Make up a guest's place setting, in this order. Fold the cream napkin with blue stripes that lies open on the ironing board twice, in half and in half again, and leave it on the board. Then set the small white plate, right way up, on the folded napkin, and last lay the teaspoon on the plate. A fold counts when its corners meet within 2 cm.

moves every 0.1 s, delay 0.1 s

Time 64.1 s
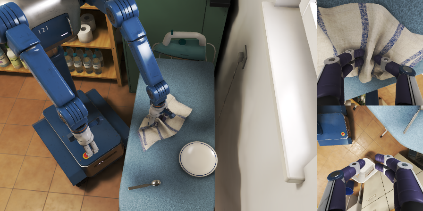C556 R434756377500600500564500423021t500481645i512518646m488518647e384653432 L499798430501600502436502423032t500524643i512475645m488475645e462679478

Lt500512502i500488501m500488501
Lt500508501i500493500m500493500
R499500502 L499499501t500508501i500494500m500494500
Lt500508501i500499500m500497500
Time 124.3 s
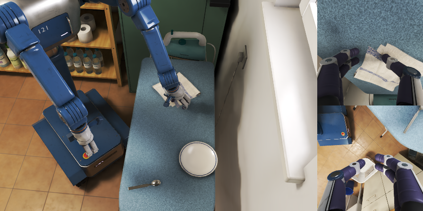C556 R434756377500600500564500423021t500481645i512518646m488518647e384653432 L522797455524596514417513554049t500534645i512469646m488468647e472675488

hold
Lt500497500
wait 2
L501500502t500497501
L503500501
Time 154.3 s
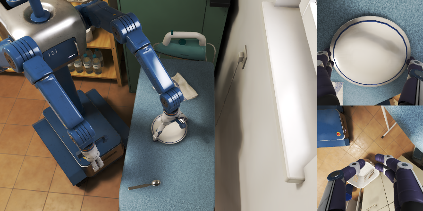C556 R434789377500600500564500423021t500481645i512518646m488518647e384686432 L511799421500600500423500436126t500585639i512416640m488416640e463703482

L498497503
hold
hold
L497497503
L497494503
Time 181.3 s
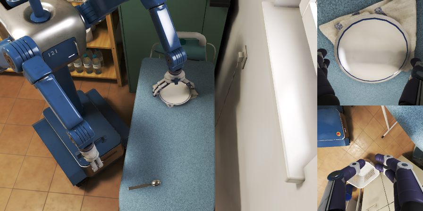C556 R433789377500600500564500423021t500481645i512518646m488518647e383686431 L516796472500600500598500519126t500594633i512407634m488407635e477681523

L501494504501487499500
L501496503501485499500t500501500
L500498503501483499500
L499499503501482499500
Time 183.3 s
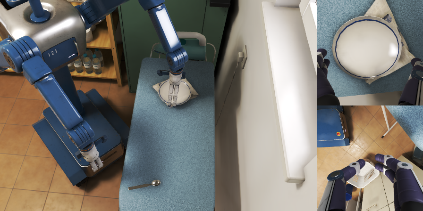C556 R433789377500600500564500423021t500481645i512518646m488518647e383686431 L517794473501600507514493599126t500595633i512407634m488407635e476681520

L499501503501486500500
L499503504501489499500
L499504506501493499500
L499505507500496500500
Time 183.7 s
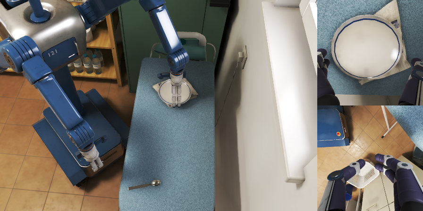C556 R433789377500600500564500423021t500481645i512518646m488518647e383686431 L518795473500600509492491599126t500595633i512407634m488407635e476682519

L498504509
L498502510
L499500511
L499499512m500501500
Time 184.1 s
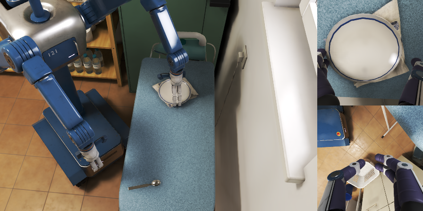C556 R433789377500600500564500423021t500481645i512518646m488518647e383686431 L517797475499600508490492599126t500595633i512407634m488406634e478682522

L498499513
L498499512
L498499512m500501500
L498499513
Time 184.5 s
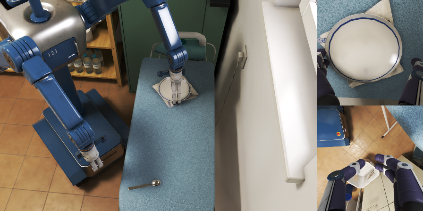C556 R433789377500600500564500423021t500481645i512518646m488518647e383686431 L517797479499600508490492599126t500595633i512406634m488407634e479682526

L499499513
L499499513
L498499512
L498498510
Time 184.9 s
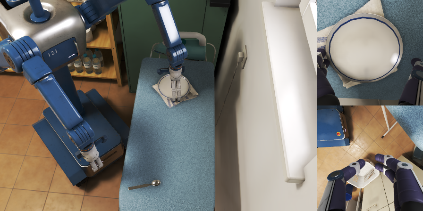C556 R433789377500600500564500423021t500481645i512518646m488518647e383686431 L516797483499600508490492599126t500595633i512406634m488408634e480682531

L499498508
L499499507501499500500
Lm500499499
hold
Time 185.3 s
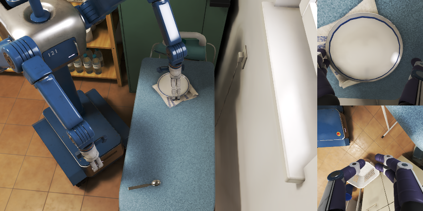C556 R433789377500600500564500423021t500481645i512518646m488518647e383686431 L516797485499600508490492599126t500595633i512406634m488408634e480682533

hold
L499498503
L499498502m500498499
L499497500500500499500
L499496497501500497500m500499499
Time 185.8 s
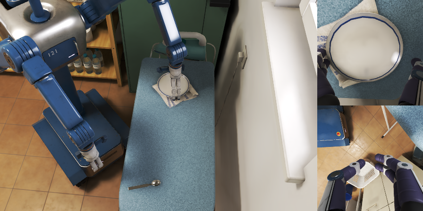C556 R433789377500600500564500423021t500481645i512518646m488518647e383686431 L516797484499600509490491599126t500595633i512406634m488408634e480682532

L500495495502500494500
L500495494504501492500
L500495494504501490500m500499500
L501495494505502488500
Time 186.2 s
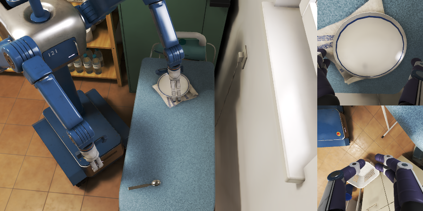C556 R433789377500600500564500423021t500481645i512518646m488518647e383686431 L517795481509599513490488599126t500595633i512406634m488408635e475679523

L501495495505502488500
L500496496504501490500
L500497499502501493500
L500498500501500495500
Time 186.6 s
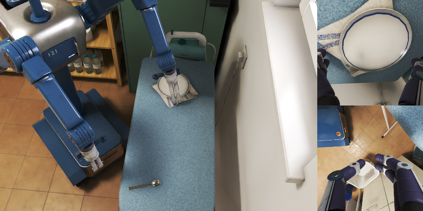C556 R433789377500600500564500423021t500481645i512518646m488518647e383686431 L518793478524595519490483598126t500595633i512406634m488407634e469677515

L500499502501500497500
L499499503
hold
hold
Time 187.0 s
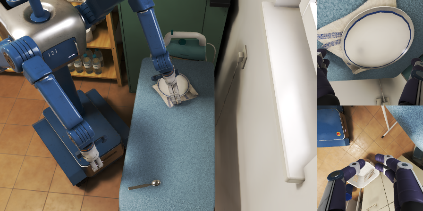C556 R433789377500600500564500423021t500481645i512518646m488518647e383686431 L518793477528594519490483598126t500595633i512406634m488407634e467676513

L500500503
L500502504
L499504504
L498504504
L499503504
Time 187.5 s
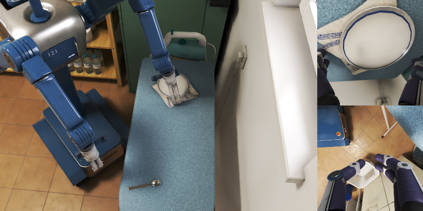C556 R433789377500600500564500423021t500481645i512518646m488518647e383686431 L518795478528594519490483598126t500595633i512406634m488407634e468677513

L499502504
L498501503
L497500502
L495499500
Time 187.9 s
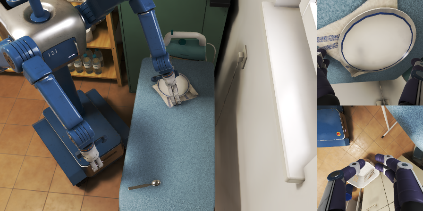C556 R433789377500600500564500423021t500481645i512518646m488518647e383686431 L518796478528594519490483598126t500595633i512406634m488407634e468677513

L494499500
L494498500
L494499500
L495499500
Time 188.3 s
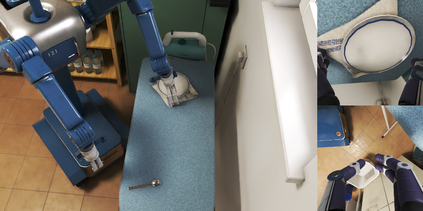C556 R433789377500600500564500423021t500481645i512518646m488518647e383686431 L516796477528594519490483598126t500595633i512406634m488407634e466677511

L496499501
hold
hold
hold
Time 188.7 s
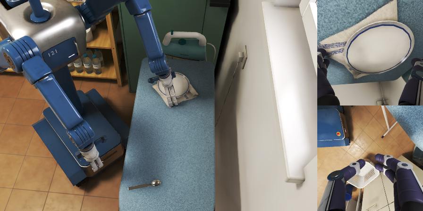C556 R433789377500600500564500423021t500481645i512518646m488518647e383686431 L514796476528594519490483598126t500595633i512406634m488407634e465677510

L499498503
L500497502
L501495503
L502495504
L504496506
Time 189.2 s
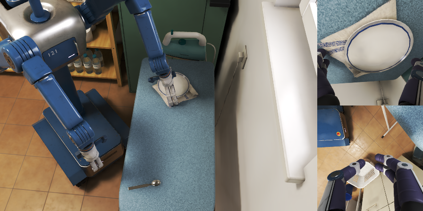C556 R433789377500600500564500423021t500481645i512518646m488518647e383686431 L515794476528594519490483598126t500595633i512406634m488407634e465676511

L506497506
L505500505
L504503505
L503504504
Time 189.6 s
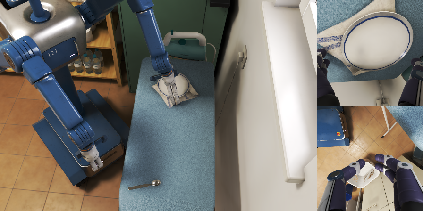C556 R433789377500600500564500423021t500481645i512518646m488518647e383686431 L517795478527594519490483598126t500595633i512406634m488407634e468677513

L501504503
L500503503
L499502503
hold
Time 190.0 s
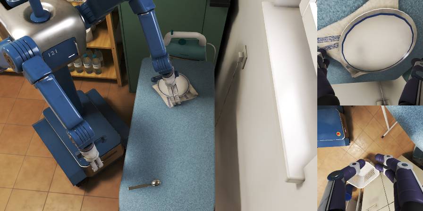C556 R433789377500600500564500423021t500481645i512518646m488518647e383686431 L518796478528594519490483598126t500595633i512406634m488407634e469678513

hold
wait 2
L499499502
L498499502i500501501
L497499502
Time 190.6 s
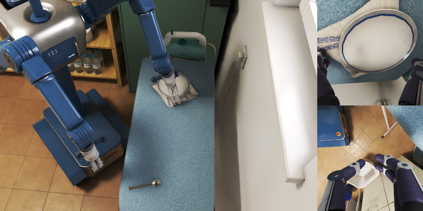C556 R433789377500600500564500423021t500481645i512518646m488518647e383686431 L518796478528594519490483598126t500595633i512406634m488407634e468678512

L496500501
L496500501
L496499501i500501500
hold
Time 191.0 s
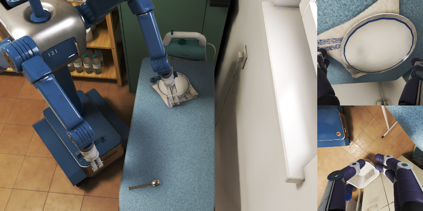C556 R433789377500600500564500423021t500481645i512518646m488518647e383686431 L516796477528594519490483598126t500595633i512407634m488407634e467677511

L498500502i500501500
L498500502
hold
hold
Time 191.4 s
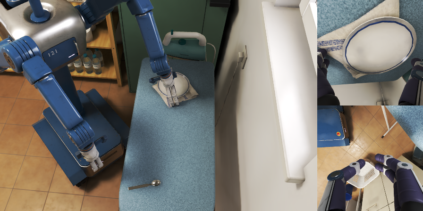C556 R433789377500600500564500423021t500481645i512518646m488518647e383686431 L516796476528594519490483598126t500595633i512408634m488407634e467677511

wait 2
Li500499500
L498499502
L497499501
L497500500
L497500500
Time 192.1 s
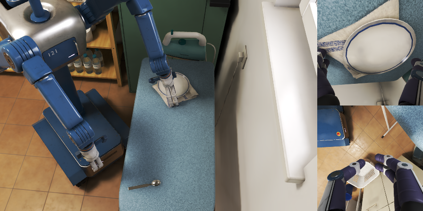C556 R433789377500600500564500423021t500481645i512518646m488518647e383686431 L515796476528594519490483598126t500595633i512407634m488407634e466677510

L497499500
L497499501
L498500501
hold
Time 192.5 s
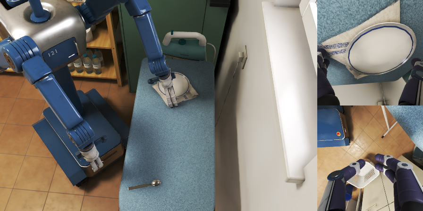C556 R433789377500600500564500423021t500481645i512518646m488518647e383686431 L514796475528594519490483598126t500595633i512407634m488407634e465677508

hold
L499499503
hold
Li500501500
hold
L500497502
L501496502
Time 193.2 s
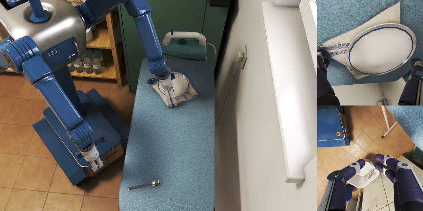C556 R433789377500600500564500423021t500481645i512518646m488518647e383686431 L514796475528594519490483598126t500595633i512407634m488407634e465677508

L501494502
L502493504i500499500
L504494505
L506495507
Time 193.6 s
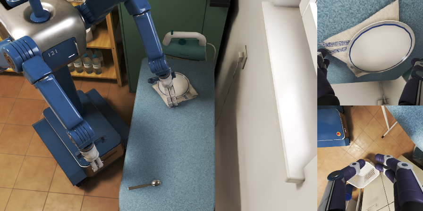C556 R433789377500600500564500423021t500481645i512518646m488518647e383686431 L515794475528594519490483598126t500595633i512407634m488407634e465676510

L506496508
L505498507
L503498506
L502499505
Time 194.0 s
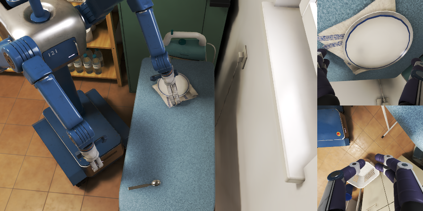C556 R433789377500600500564500423021t500481645i512518646m488518647e383686431 L517793477527594519490483598126t500595633i512407634m488407634e467676513

hold
hold
L500501503
L500503504
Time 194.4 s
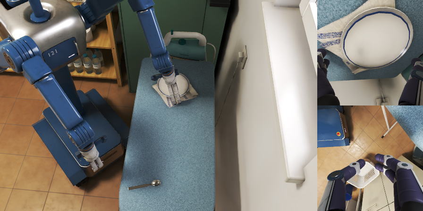C556 R433789377500600500564500423021t500481645i512518646m488518647e383686431 L518793478528594519490483598126t500595633i512407634m488407634e468676514

L500506505
L500508505
L500506504
L500504503
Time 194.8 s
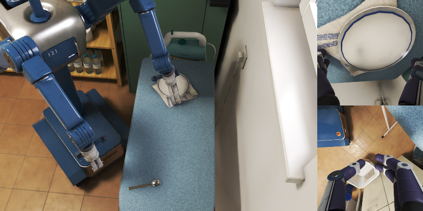C556 R433789377500600500564500423021t500481645i512518646m488518647e383686431 L518796478527594519490483598126t500595633i512407634m488407634e469678513

L499502502
L498501502
L496501501i500502501
L495501500
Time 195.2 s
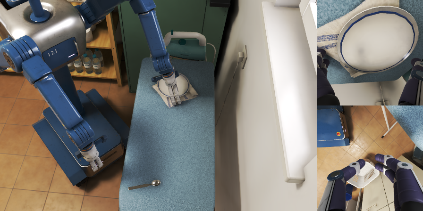C556 R433789377500600500564500423021t500481645i512518646m488518647e383686431 L518797478528594518490484598126t500595633i512406634m488407634e469678513

L494500500
L494500500
L496500501
L497501502
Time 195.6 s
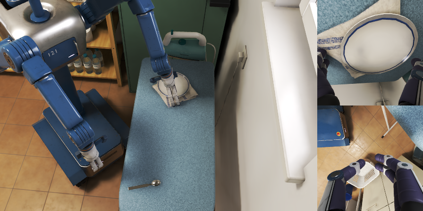C556 R433789377500600500564500423021t500481645i512518646m488518647e383686431 L516797477528594519489484598126t500595633i512407634m488407634e467678511

hold
L498501502
hold
hold
hold
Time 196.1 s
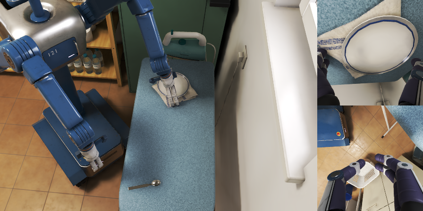C556 R433789377500600500564500423021t500481645i512518646m488518647e383686431 L516797476528594518489484598126t500595633i512408634m488407634e467677511

L498500503
L497500503
L496501503i500499500
L496501503
L496500503
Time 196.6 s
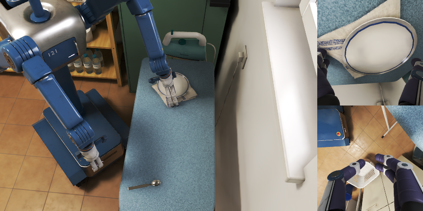C556 R433789377500600500564500423021t500481645i512518646m488518647e383686431 L515797477528594518489484598126t500595633i512407634m488407634e467677511

L496500503
hold
Li500501501
hold
Li500502501
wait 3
L499499503i500502501
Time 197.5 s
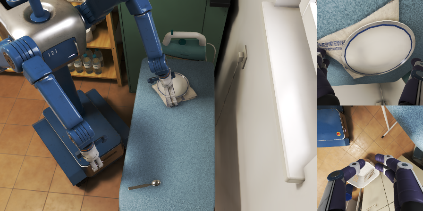C556 R433789377500600500564500423021t500481645i512518646m488518647e383686431 L514797476528594519489484598126t500595633i512406634m488407634e466677510

L499497503
L499494503i500502501
L500492503
L500490503i500499500
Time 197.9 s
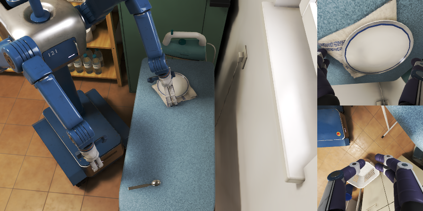C556 R433789377500600500564500423021t500481645i512518646m488518647e383686431 L514795477528594519490483598126t500595633i512408634m488407634e465676510

L500490503
L501491504
L501493503
L500495503
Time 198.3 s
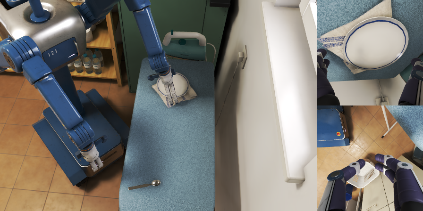C556 R433789377500600500564500423021t500481645i512518646m488518647e383686431 L514791477528594519490483598126t500595633i512407634m488407634e464674513

hold
hold
hold
L501502503
L502504503
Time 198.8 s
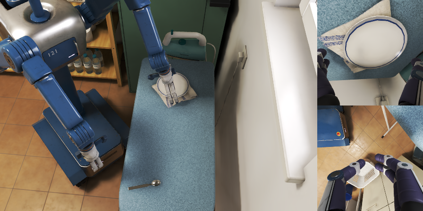C556 R433789377500600500564500423021t500481645i512518646m488518647e383686431 L514791477528594519490483598126t500595633i512407634m488407634e464674513

L503507504
L504509504
L502509504
L501508503
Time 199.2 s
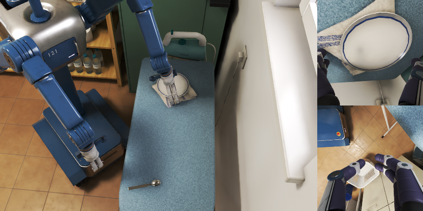C556 R433789377500600500564500423021t500481645i512518646m488518647e383686431 L516795478527594519490483598126t500595633i512407634m488407634e467677512

L499506503
L499503503
L498503503
L497502502
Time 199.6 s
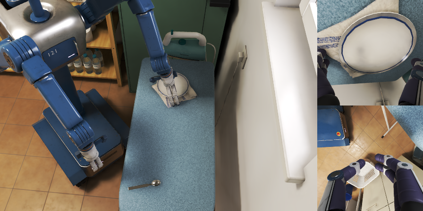C556 R433789377500600500564500423021t500481645i512518646m488518647e383686431 L516797478528594519490484598126t500595633i512406634m488407634e468677512

L496501501
L494501501
R499499502 L493501502i500502501
L493501502
